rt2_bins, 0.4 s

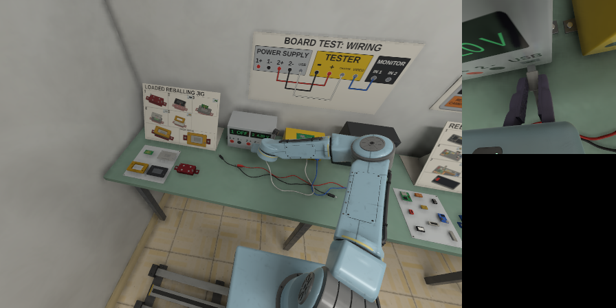R 658 143 55, 66 -2 -75, -4 -100 0, 16. Base. Camera 16 200 748, 64 13 -76, 20 -98 0

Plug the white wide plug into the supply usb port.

0 140 128 128 128 128 128 255 128 128 128
